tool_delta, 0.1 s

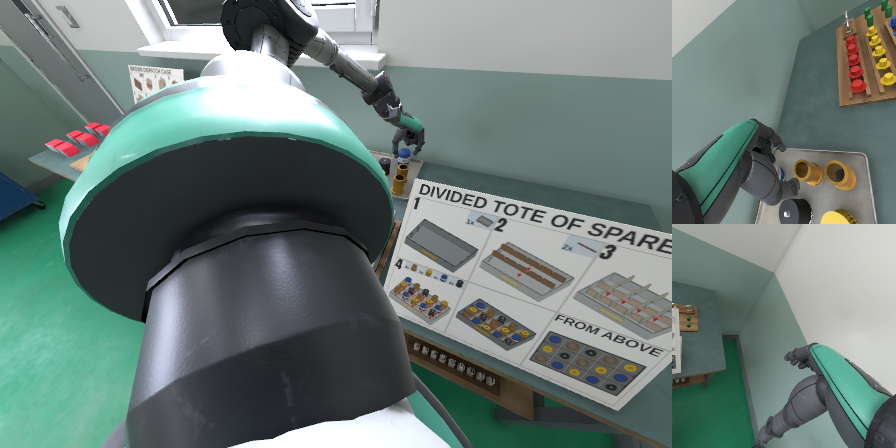R 462 5 -245, 1 100 0, 94 -1 33, 96, tips 15 -12 123, 21 106 124, 4 106 125, -13 107 122, -28 104 102. L 191 419 634, 0 100 0, -99 0 -15, 28, tips 15 -17 124, 15 -76 125, 7 -44 74, -10 -40 66, -22 -39 60. Base. Head 71 48. Camera 532, -6 76 64, 100 8 0

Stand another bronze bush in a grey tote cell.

R500500500t500500500 L500500505500500500500t500501500i500499500m500500500r500500500l501500499 B500500500
